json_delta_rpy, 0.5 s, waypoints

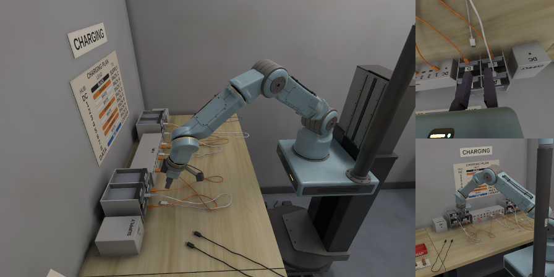R 689 268 136, 37 0 -93, -2 100 -1, 23. Base. Camera 555 872 707, -1 -84 -54, -100 3 -2

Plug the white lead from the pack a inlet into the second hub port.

{"arm": {"position": {"x": -51.6, "y": -21.9, "z": -24.3}, "rotation": {"roll": 0.0, "pitch": 0.1, "yaw": 0.9}}, "base": {"forward": 0.0, "left": 0.2, "turn_left": 0.0}}
